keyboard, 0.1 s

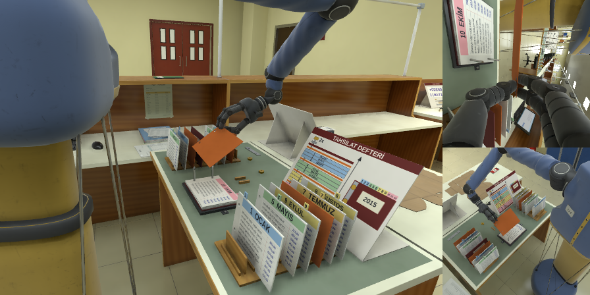R 14 292 1103, -82 46 -34, -42 -89 -19, 0, tips 0 -9 176, 15 9 177, -15 9 178. Base. Camera 1333, 1 33 94, 100 -3 0

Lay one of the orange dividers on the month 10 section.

> f18 s6 k2 j4
